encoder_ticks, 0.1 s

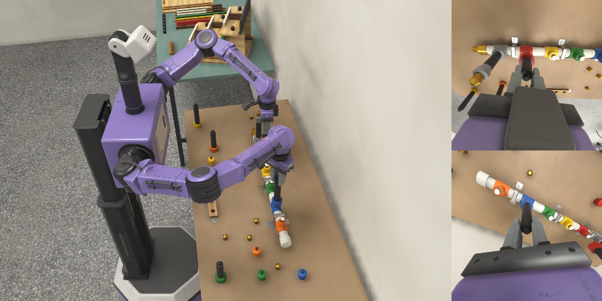R joints 110 31 71 83 77 101 151, 563 -140 1005, 0 0 -100, -72 70 0, 24. L joints 122 31 57 92 -35 -91 76, 532 142 1010, 0 0 -100, 0 -100 0, 23. Torso joints 744. Base. Camera 435 -1176 2146, -4 72 -69, 100 2 -4
3300,2397,2853,2990,2924,3197,3767,24,3439,2399,2698,3090,1649,1016,2913,23,744,0,0,2048

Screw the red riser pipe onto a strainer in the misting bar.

3297,2397,2853,2990,2923,3195,3778,0,3426,2401,2694,3095,1629,1035,2910,0,743,0,0,2048
